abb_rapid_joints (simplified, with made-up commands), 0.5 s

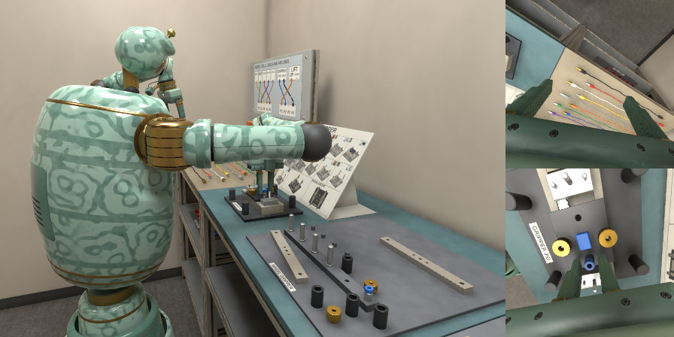R joints 101 35 -89 110 -126 111 -31, 469 -128 71, 0 0 -100, 94 -34 0, 25. L joints 156 69 -107 127 158 -123 101, 379 298 273, 21 0 -98, -1 100 0, 110. Torso joints 249. Base. Camera -214 -864 388, 63 74 -24, 76 -65 0
T_ROB_R: MoveAbsJ [101.0,35.3,-88.8,109.8,-126.2,110.8,-31.3], v10, fine, tool0;
T_ROB_R: g_MoveTo 24.8;
T_ROB_L: MoveAbsJ [156.1,69.4,-107.1,127.3,158.4,-123.3,101.0], v10, fine, tool0;
T_ROB_L: g_MoveTo 110.0;
Set_torso [249.3];
Set_base [0.0,0.0,0.0];

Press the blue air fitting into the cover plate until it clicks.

T_ROB_R: MoveAbsJ [103.1,35.1,-88.2,109.5,-124.7,112.5,-32.3], v40, fine, tool0;
Set_base [0.0,0.1,0.0];
